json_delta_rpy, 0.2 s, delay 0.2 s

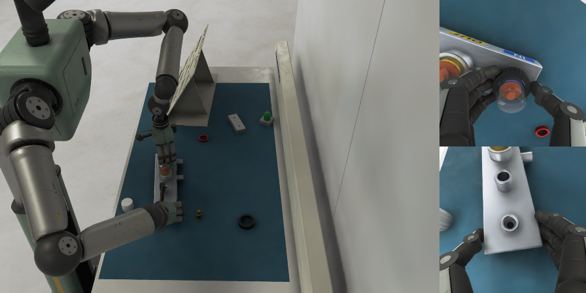R 360 -104 932, -2 71 -70, 100 3 1, 76, tips 0 -49 145, 23 40 146, 0 45 146, -23 46 146. L 330 144 961, -1 1 -100, -36 93 1, 51, tips 0 33 145, 23 -27 145, 0 -36 147, -23 -29 146. Base. Camera 583 -1103 2095, -3 75 -66, 100 2 -1

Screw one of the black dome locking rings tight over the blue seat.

{"right": {"grip": 0.49}, "left": {"position": {"x": 0.8, "y": -1.3, "z": -0.5}, "rotation": {"roll": -0.3, "pitch": 0.5, "yaw": -23.9}, "grip": 0.28, "index": {"index_x": 0.0, "index_y": 0.2, "index_z": -1.0}, "middle": {"middle_x": 0.0, "middle_y": 1.0, "middle_z": -1.1}}}
